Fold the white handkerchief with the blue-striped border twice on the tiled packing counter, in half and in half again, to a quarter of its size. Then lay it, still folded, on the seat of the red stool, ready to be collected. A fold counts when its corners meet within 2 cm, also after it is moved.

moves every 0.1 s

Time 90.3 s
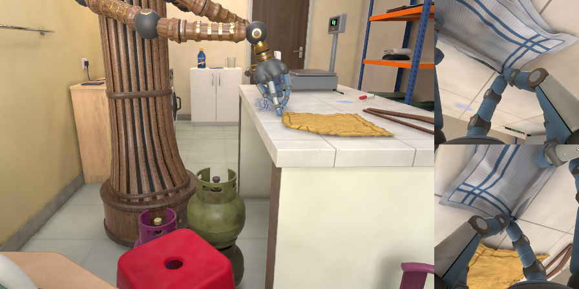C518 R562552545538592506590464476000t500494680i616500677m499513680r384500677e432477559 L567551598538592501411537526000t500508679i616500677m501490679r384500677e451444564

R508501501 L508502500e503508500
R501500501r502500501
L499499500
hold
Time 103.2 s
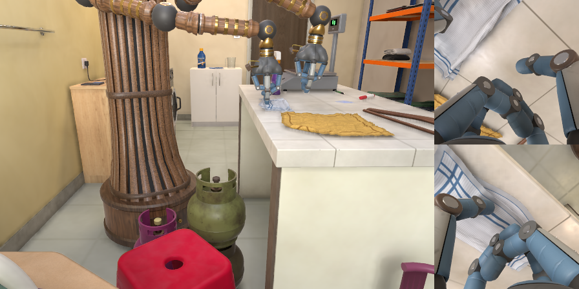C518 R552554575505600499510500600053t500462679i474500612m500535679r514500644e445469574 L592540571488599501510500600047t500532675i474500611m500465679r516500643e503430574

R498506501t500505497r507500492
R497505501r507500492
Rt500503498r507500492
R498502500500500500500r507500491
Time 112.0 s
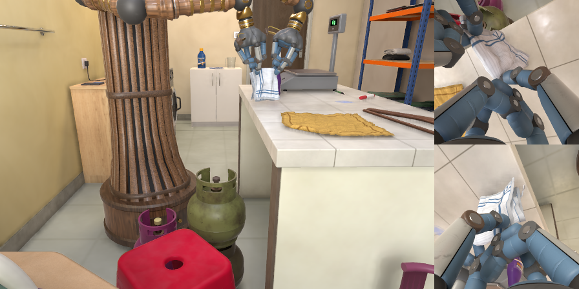C518 R540523573525596509468500595000t500493676i474500610m499513679r516500642e421465541 L562523580463592488468500595001t500505675i474500611m502485680r516500642e495412574

hold
hold
hold
hold
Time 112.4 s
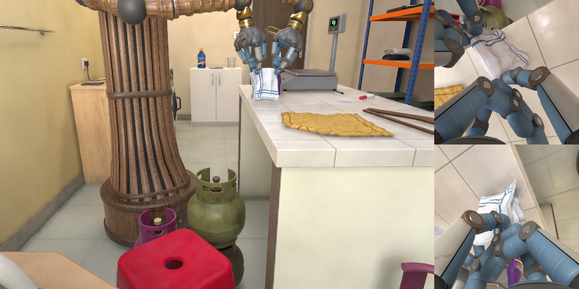C518 R540523573525596509468500595000t500493676i474500610m499513679r516500642e421465541 L562523580463592488468500595001t500505675i474500611m502485680r516500642e495412574

hold
hold
hold
hold
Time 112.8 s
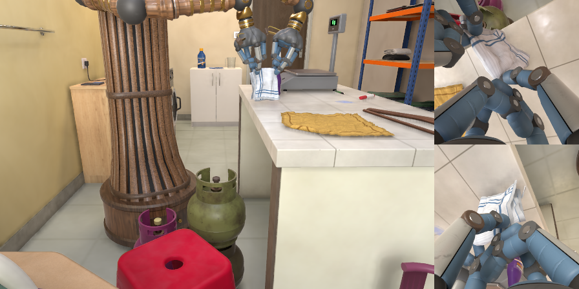C518 R540523573525596509468500595000t500493676i474500610m499513679r516500642e421465541 L562523580463592488468500595001t500505675i474500611m502485680r516500642e495412574

hold
hold
hold
hold
hold
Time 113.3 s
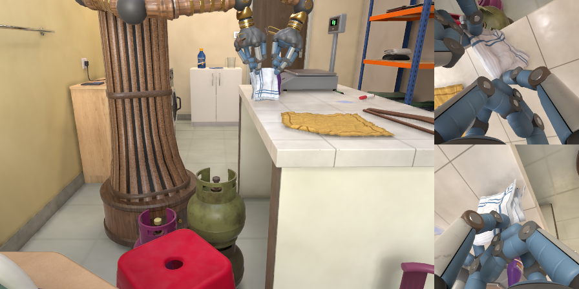C518 R540523573525596509468500595000t500493676i474500610m499513679r516500642e421465541 L562523580463592488468500595001t500505675i474500611m502485680r516500642e495412574

hold
R490499504500496500500 L489499507500495500500
R481499507500491500500 L478499514500490499500
R474498508500487499500 L470498519500487499500e484489498
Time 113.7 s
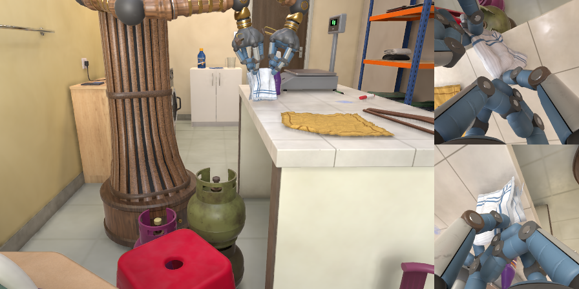C518 R536523574524596510462500592000t500493676i474500610m499513679r516500642e418466539 L557523583464592485461500592001t500505675i474500611m502485680r516500642e491410573

R472498509500484499500 L466498522500485500500e483489498
R473499509500483500500 L466499523500483500500e478503493
R475501508500482501500 L468500521500482500500e476509491
R479501506500482501500 L471500519501483501500e482503495
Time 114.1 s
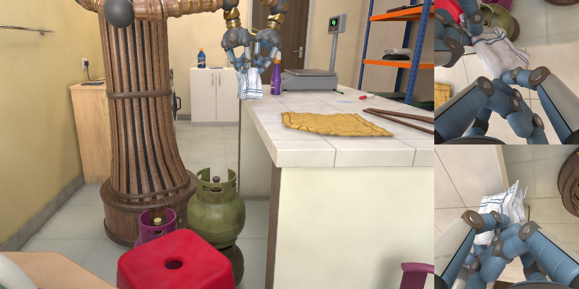C518 R526523578523596515442501582000t500493676i474500610m499513679r516500642e411468534 L544523591469592477442501581001t500505675i474500611m502485680r516500642e481408571

R482501506501483501500 L473500518501483501500e486496498
R485501505500483501500 L475501516500483500500e487496499
R488501503500483500500 L477501514500483500500e484506496
R493501502500483500500 L480502511500484501500e481515492
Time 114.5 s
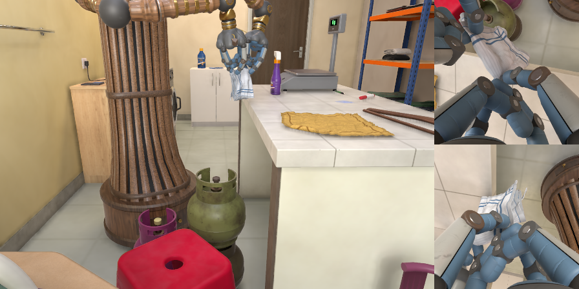C518 R518524580517596520423500563000t500493676i474500610m499513679r516500642e408469533 L533524598476592469422500563001t500505675i474500611m502485680r516500642e474407570

R497503501500484500500 L482504508500485500500e483512494
R499509500500485500500 L486509507500485500500
R499515500500485500500 L488514506500485501500
R500522500500486500500 L489522505500486501500
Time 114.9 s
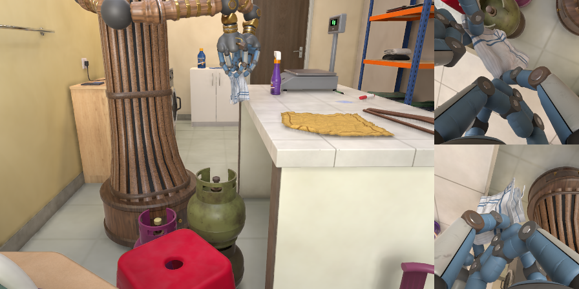C518 R517528580511596524408500540000t500493676i474500610m498513679r516500642e410470534 L526528601484592464408500540000t500505675i474500611m503485680r516500642e469411568

R501527500500487500500e508508508 L491528504500487500500
R506531498500491500500e508510510 L498531501500491499500
R512532496500496499500e510511512 L508531499
R520528496e515508515 L519527496500499499500
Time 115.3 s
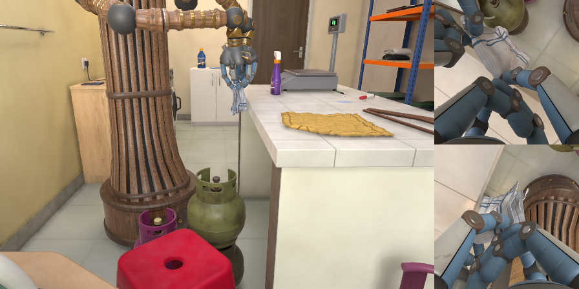C518 R520542579507596526403500526000t500493676i474500610m498513679r516500642e414474538 L526542602489592462404500527000t500505675i474500611m503485680r516500642e472421566

R527521494499501498500e520504518 L527521494500500498500
R532512494499501496500e519500518 L532513494500500496500
R533505493500500494500 L534505493500500494500
R534501492500500492500 L534501492500500492500e507508501
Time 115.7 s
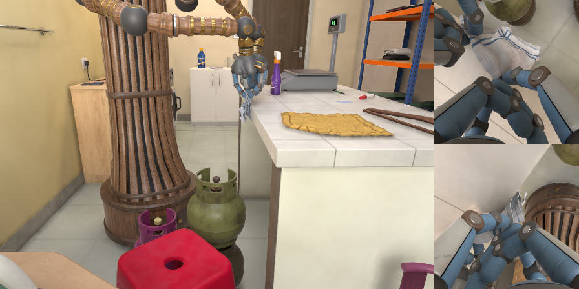C518 R533549577510596526404503526000t500493676i474500610m498513679r516500642e423474547 L539549599493592463404503527000t500505675i474500611m503485680r516500642e479428567

R535500491499501490500 L534500492500500491500e507505501
R535500491499501490500 L535500492500500491500
R535500492499501491500 L535501492500500491500
R530501494499501493500 L529502494500499493500
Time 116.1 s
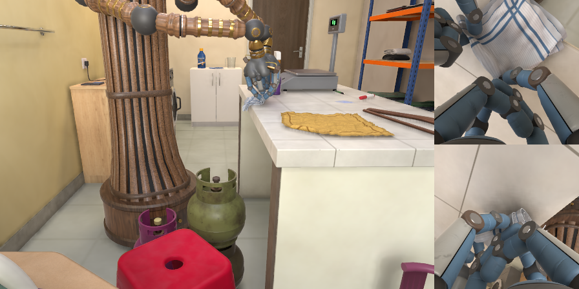C518 R551550572523594527405515526000t500493676i474500610m498513679r516500642e431473555 L557550595505593463405516527000t500505675i474500611m503485680r516500642e482431567

R524501495499500494500 L523502495500499495500
R519503496 L518504496e510507502
R515504497500501497500e518490520 L515505497500500498500e510506502
R508501498e511491511 L509502499
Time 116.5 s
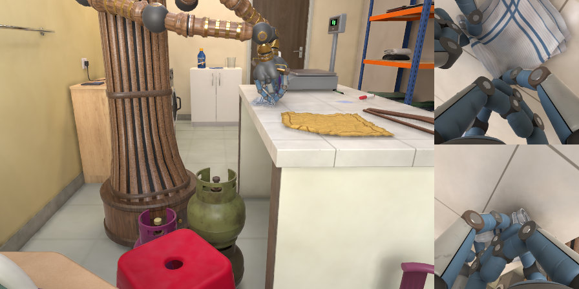C518 R560552571527593527405520526000t500493676i474500610m498513679r516500642e438470564 L566551593509593463406520527000t500505675i474500611m503485680r516500642e486434568

hold
hold
R498498501 L498499500499500499500
hold
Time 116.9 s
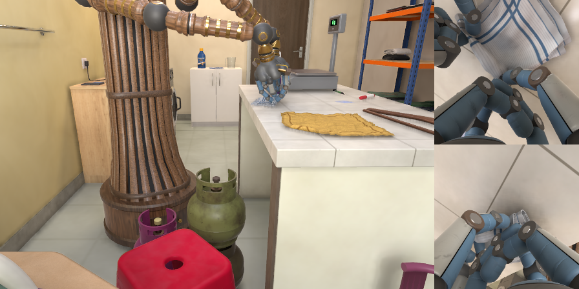C518 R561552570528592526406521527000t500493676i474500610m498513679r516500642e439470564 L568552593510592463406521527000t500505675i474500611m503485680r516500642e486435568

hold
hold
hold
L498498501t500503500m497494500
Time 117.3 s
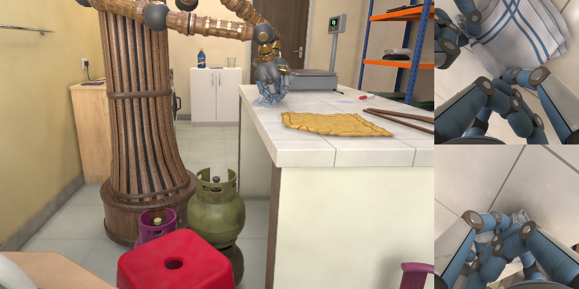C518 R562552570528592526406521527000t500493676i474500610m498513679r516500642e439470564 L568552593510592462406521527001t500505675i474500611m503485680r516500642e486435568

hold
Lt500502500
Lm500494500
Lm500494500
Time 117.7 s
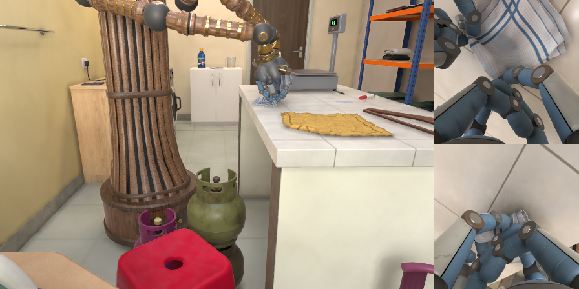C518 R562552570528592526406521527000t500493676i474500610m498513679r516500642e439470564 L568552593510592462406521527010t500508675i474500611m500478680r516500642e486435568

Lm500494500
Lm500494500
Lm500494500
Lm500494500
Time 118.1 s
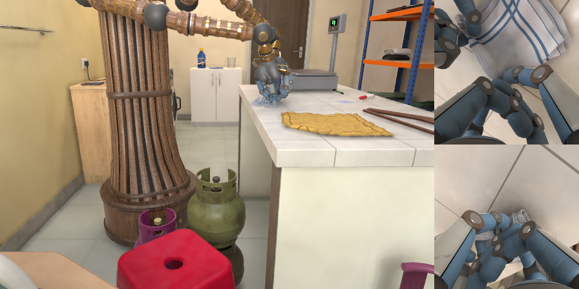C518 R562552570528592526406521527000t500493676i474500610m498513679r516500642e439470564 L568552593510592462406521527016t500508675i474500611m500472680r516500642e486435568

Lm500496499
hold
hold
Rt500490503m502497500 Lm500499500
hold
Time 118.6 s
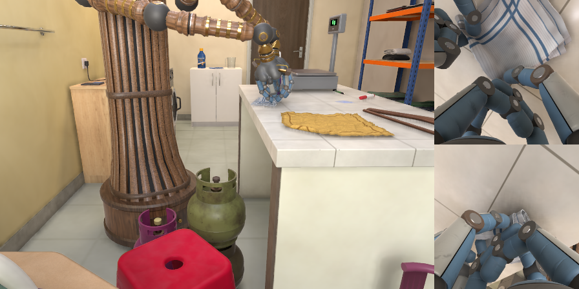C518 R562552570528592526406521527000t500493676i474500610m498513679r516500642e439470564 L568552593510592462406521527020t500508675i474500611m500468679r516500642e486435568

Rt500490502
Rt500490502
Rt500490502
Rt500490501r507500491
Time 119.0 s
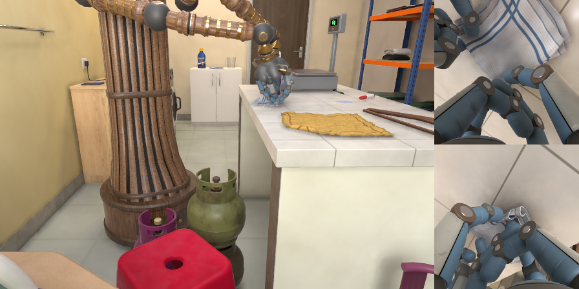C518 R562552570528592526406521527011t500479679i474500610m500510679r516500642e439470564 L568552593510592462406521527020t500508675i474500611m500468679r516500642e486435568

Rt500490501
Rt500492500
Rt500496499
Rt500500498
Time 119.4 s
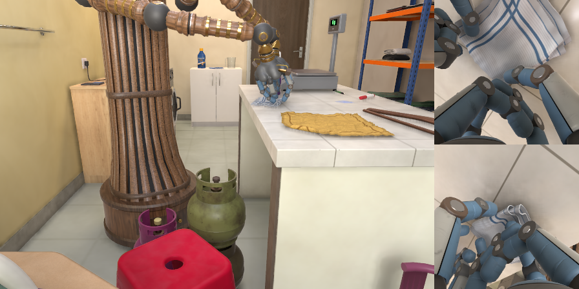C518 R562552570528592526406521527023t500468680i474500610m500510679r516500642e439470564 L568552593510592462406521527020t500508675i474500611m500468679r516500642e486435568

Rt500503497
Rt500504497
R498496500t500504497 L499497500
R500485499 L502485501
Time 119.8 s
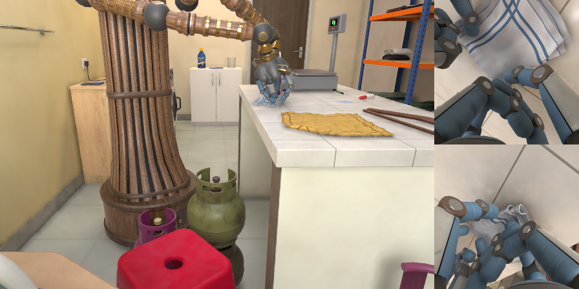C518 R562552570528592526406521527020t500471676i474500610m500510679r516500642e439469564 L568552593510592462406521527020t500508675i474500611m500468679r516500642e486434568

R499473497499501500500 L505473503501500500500
R487469492496507505500 L509469505504500501500e502481502
R474472487493515510500 L511472505507500502500e502484502
R465479483491522513500 L509480503510501502500e497493500
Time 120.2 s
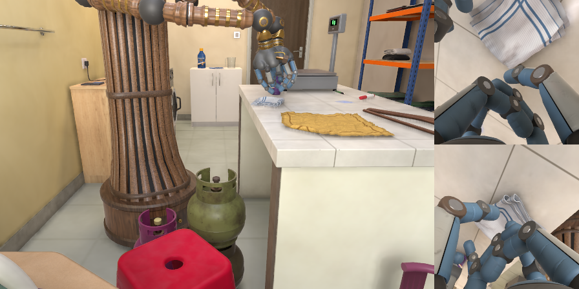C518 R557540566524595518408517537018t500473675i474500610m500510679r516500642e435463556 L572540595509594468406518528020t500508675i474500611m500468679r516500642e486427568

R459488481490526515500 L506488501512501503500
R459494482492530513500e492485486 L503494499512501502500
R462497484494534509500 L500497498511503502500
R465500486497537507500 L495498496509505502500
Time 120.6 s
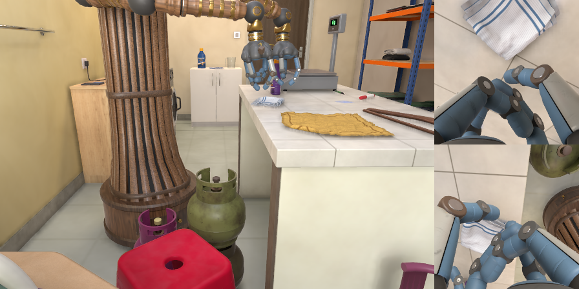C518 R540537557511599498432509572018t500473675i474500610m500510679r517500642e429457546 L574537595504599484406509533020t500508675i474500611m500468679r516500642e482428567

R468502489500537505500 L492499494508507501500
R471503492501537504500e490504491 L490500493508508501500
R474503493502537503500e489503491 L488500492507509501500
R477503496504537502500e490507492 L487500491505510501500
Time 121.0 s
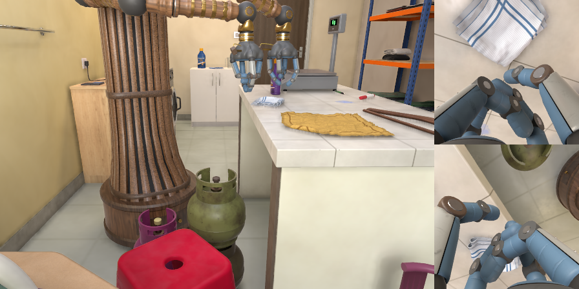C518 R529538553504600495475506597018t500473675i474500610m500510679r517500642e422458540 L570537593501600495410503543020t500508675i474500611m500468679r516500642e476431566

R480503498505536502500e490510494 L487500491504511501500
R483503500505536501500e489511494 L487500492503512500500
R486503504505536500500e488512494 L487501492502512499500
R487502506505535497500e483515491 L487501492501512500500
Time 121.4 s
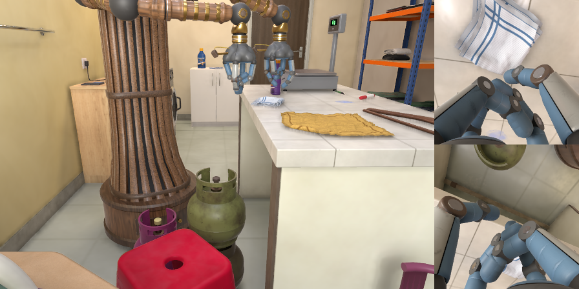C518 R520540553501600502537498593018t500473675i474500610m500510679r517500642e416463536 L565538588500600501420500560020t500508675i474500611m500468679r516500642e469432565

R487502508505535494500e476518488 L487501492500512500500
R487503510505534492500e470521487 L488501493500512500500
R487503512505533490500e467524488 L487501493500513500500
R487503514505532489500e466526490 L487502493500513500500
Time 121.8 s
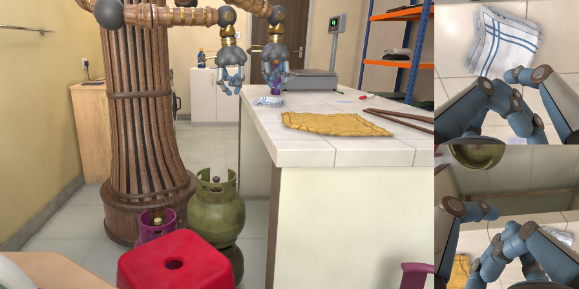C518 R515542557515599505578485561018t500473675i474500610m500510679r517500642e403471530 L559539585500600501433499574020t500508675i474500611m500468679r516500642e463433564

R487502515505531488500e467527493 L488502493500513500500
R489502514505528489500 L489501494499512500500
R491502513504523491500 L490501496499510500500e495499500
R495501509503514495500 L494501498
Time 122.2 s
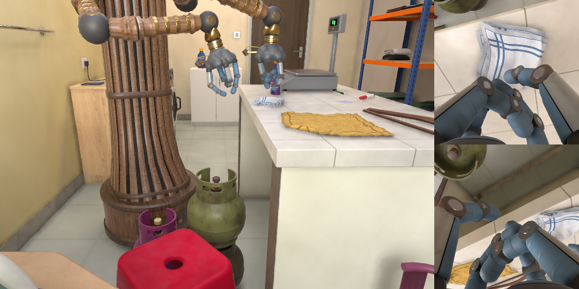C518 R512542562531595502591469527018t500473675i474500610m500510679r517500642e390483528 L555540582500600500446500584020t500508675i474500611m500468679r516500642e459432564

R498500503501505498500 L498500499500502500500
hold
hold
R499499501
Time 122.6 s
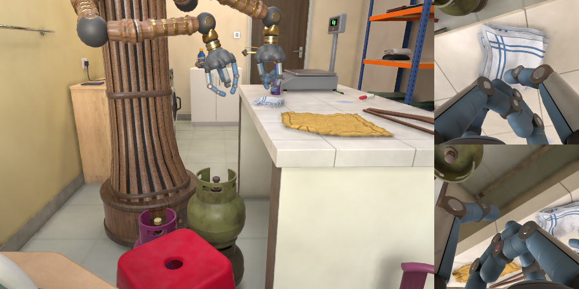C518 R511543563534594501592466518018t500473675i474500610m500510679r517500642e389484529 L555540581500600500449500586020t500508675i474500611m500468679r516500642e458432564

hold
Lt500510502m500506500
hold
Lt500510502m500506500
Lt500510502m500504500
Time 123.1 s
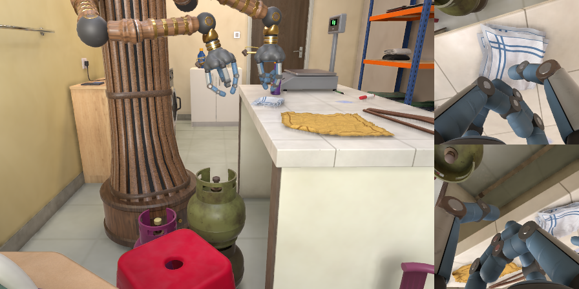C518 R511543564534594501592466518018t500473675i474500610m500510679r517500642e389484529 L555540581500600500449500586025t500517677i474500611m500473679r516500642e459432564

Lt500510501
Lt500509501
Lt500503499
Lt500499498
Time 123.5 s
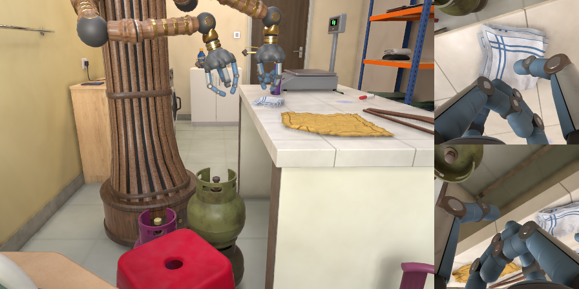C518 R511543564534594501592466518018t500473675i474500610m500510679r517500642e389484529 L555540581500600500449500586033t500528678i474500611m500475679r516500642e459432564

Lt500497497
hold
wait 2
R496502500501502498500 L493499499499504500500
R493504500501503495500 L487499497498509500500
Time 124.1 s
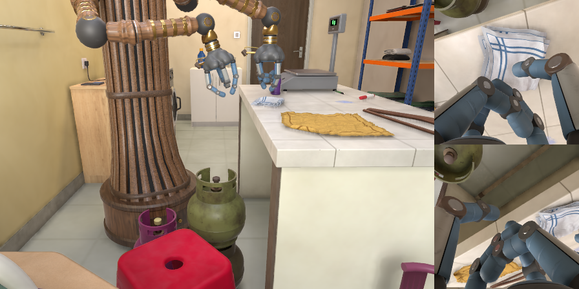C518 R511543563535594501592465517018t500473675i474500610m500510679r517500642e388485528 L554540581500600500451500587030t500525675i474500611m500475679r516500642e458432564

R490504501502503492500 L483500496498513499500
R489504501502504491500 L482501495498514499500
R489505501502504491500 L481503495498515499500e487499501
R490506501502504491500 L482506495498515499500
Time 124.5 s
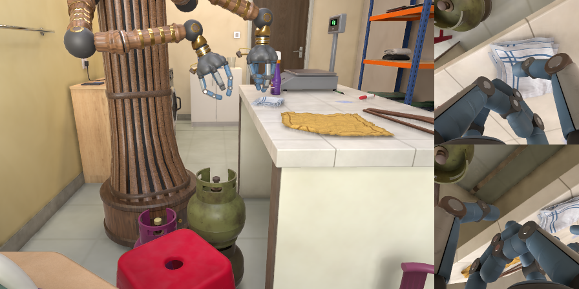C518 R506546563548588501587452510018t500473675i474500610m500510679r517500642e376494529 L545542578501600496474504596030t500525675i474500611m500475679r516500642e451431564

R490506501502504492500e473519505 L482510495498515499500
R491505501502504492500e475516506 L483513495498513500500
R494504501501503494500e481513506 L487516497498509500500
R496502501501501497500 L493517499499506500500
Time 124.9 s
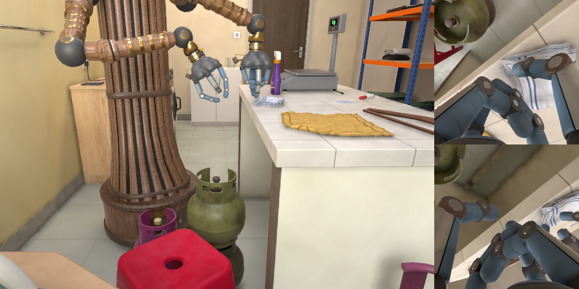C518 R504548563557582500582444505018t500473675i474500610m500510679r517500642e366502531 L539547576501600494490506599030t500525675i474500611m500475679r516500642e445434564

L498514500
L500510501
L500508501
L500508501
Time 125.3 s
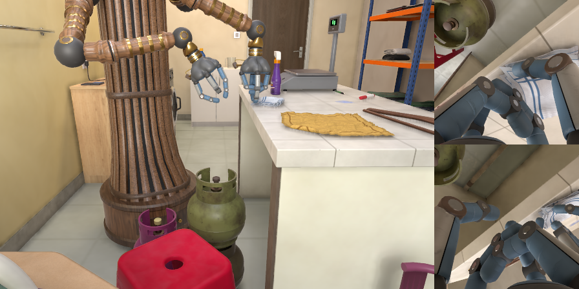C518 R504548563557582501582443504018t500473675i474500610m500510679r517500642e365502532 L539553576500600493493507600030t500525675i474500611m500475679r516500642e446438564

L499508501
L499507501
L500504501
hold
hold
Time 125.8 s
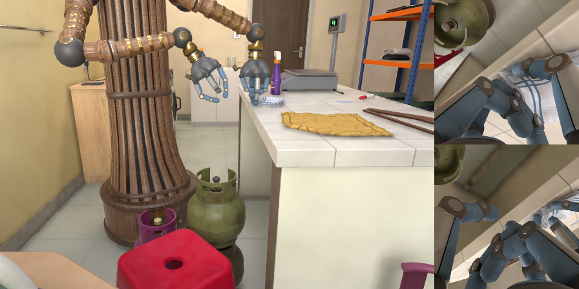C518 R503548563557582501582443504018t500473675i474500610m500510679r517500642e365502532 L539556576500600493492507599029t500524675i474500611m500475679r516500642e446440564

Lm499499500
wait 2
R501500501
hold
Lm499499501
Lm500499501
hold
Lm500506500
hold
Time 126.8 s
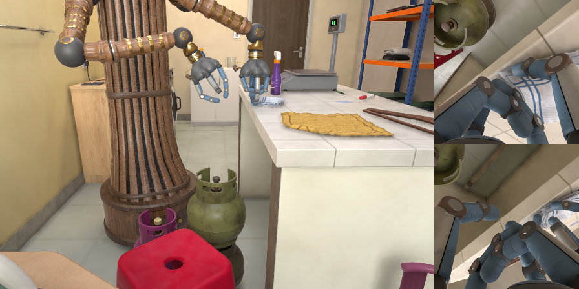C518 R504548563557582501582443504018t500473675i474500610m500510679r517500642e365502532 L539556576500600493492507599029t500524675i474500611m500476679r516500642e446440564

hold
hold
hold
hold
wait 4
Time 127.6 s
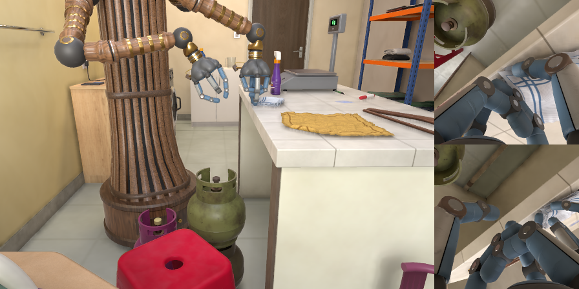C518 R504548563557582501582443504018t500473675i474500610m500510679r517500642e365502532 L539556576500600493492507599024t500524675i474500611m500481679r516500642e446440564

L499500502498500500500
L499500502496500500500
Lm500501500
L500499501
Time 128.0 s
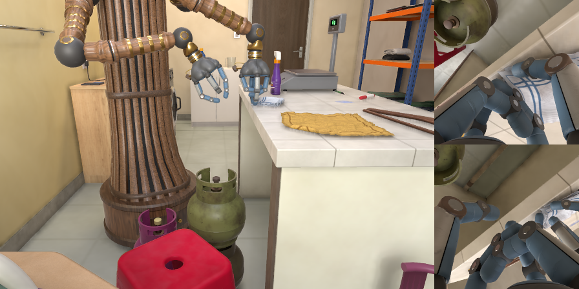C518 R504548563557582501582443504018t500473675i474500610m500510679r517500642e365502532 L539556576500599490492510599023t500524675i474500611m500482679r516500642e447440564

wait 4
L500501501
hold
hold
Lm500506500
